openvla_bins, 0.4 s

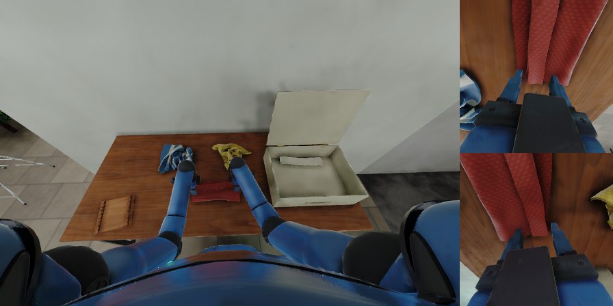R 37 186 908, 0 59 80, -4 -80 59, 59. L -203 202 895, 0 60 80, 4 80 -60, 58. Base. Camera 873, 0 -60 -80

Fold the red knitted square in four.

128 133 135 128 128 128 160 128 133 135 128 128 128 156 128 128 128
